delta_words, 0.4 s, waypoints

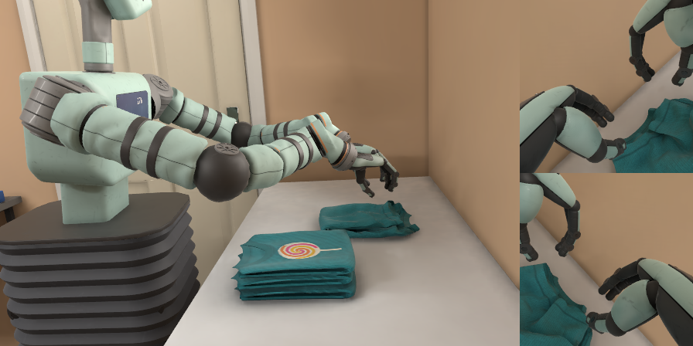R 246 284 933, 29 94 17, 95 -31 7, 28, tips 13 20 104, 18 60 105, 3 62 105. L 260 288 1032, 23 93 -30, -88 32 34, 27, tips 13 -21 104, 18 -60 105, 3 -62 105. Base. Camera 391, -2 23 97, 100 9 0

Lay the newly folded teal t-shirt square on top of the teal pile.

R left 129 down 37 away 21 tipnear 2 open 6t499496501i500502500m500501500 L left 131 down 32 away 29 ccw 1 open 6t499505501i500498500m500500500 B500500500
